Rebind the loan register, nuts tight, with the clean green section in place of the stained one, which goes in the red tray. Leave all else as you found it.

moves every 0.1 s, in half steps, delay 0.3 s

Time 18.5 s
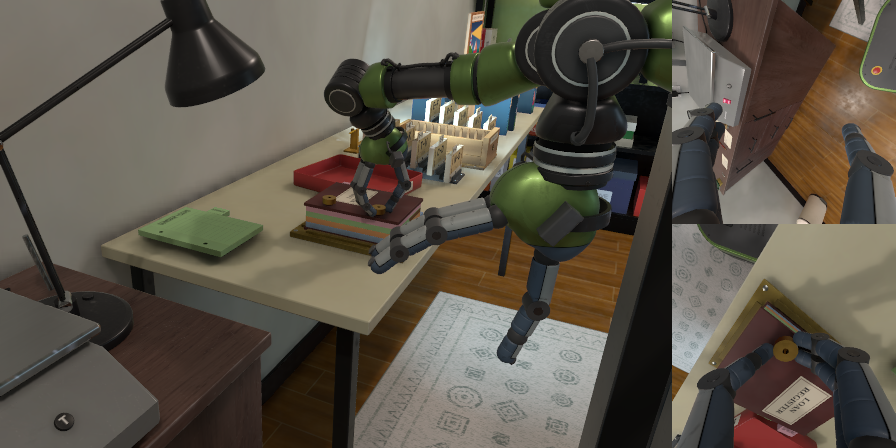C523 R522602511500600500401500483021t500481645i512519647m488518647e575524469 L526568364441581506581559494126t500575645i512426647m488426647e625498340

Rt500513495m500488496
Ri500487496
Rt500514495
R499500502
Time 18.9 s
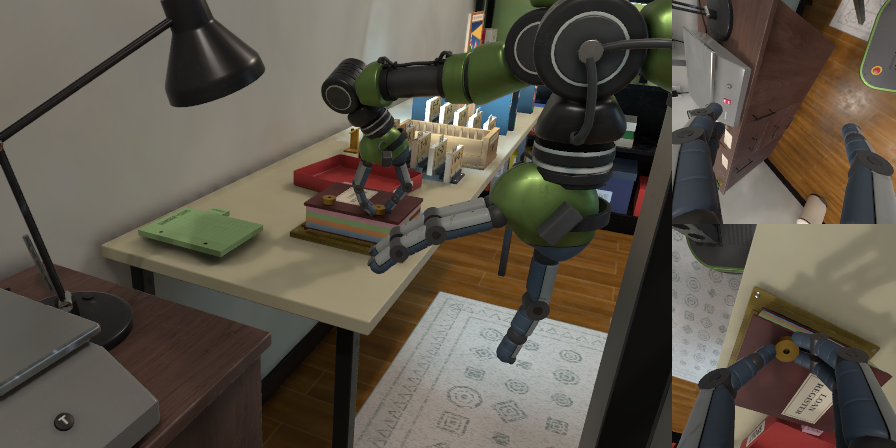C523 R523602511500600499400500492016t500483644i512517646m488517646e574524469 L526568364441581506581559494126t500575645i512426647m488426647e625498340

hold
Rt500513495i500489496m500489496
Rt500512495m500490496
Rt500511496i500490496m500490497
Rm500491497
R501500503500498500500t500510496
R500502504500462500500t500509497i500491497m500492497
R500502504500418500500t500508497i500492497
R500502504500382500500m500493498
R500500504501368503500t500507497i500493497m500494498
R500502504501364503500t500508497
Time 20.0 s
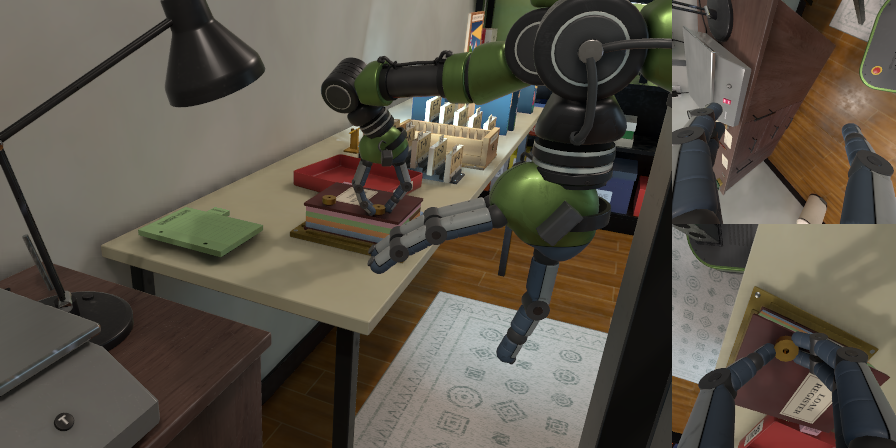C523 R522602511500600499401500486017t500483645i512517646m488517646e575524469 L526568364441581506581559494126t500575645i512426647m488426647e625498340

R500502504502364501500t500509497i500492497m500493498
R498502503500364500500t500510496i500491497m500492497
R498502503500364500500t500509497i500492498m500493498
R498502503499374502500t500504499i500497499m500497499
